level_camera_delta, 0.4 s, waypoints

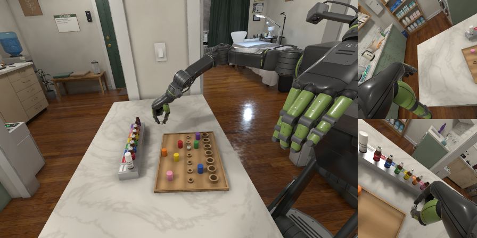R -110 421 765, -4 100 0, -100 -4 0, 4, tips 15 34 124, 16 59 126, 6 45 65, -10 42 58, -22 41 53. L 205 176 270, 0 100 0, 91 0 41, 96, tips 15 12 123, 21 -106 124, 4 -106 125, -13 -107 122, -28 -104 102. Base. Camera 511, -3 48 88, 100 6 0

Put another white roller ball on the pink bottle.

R413480520500512500496t501506499i501494498m500500499r499500500l501499501 L500500500 B500500500
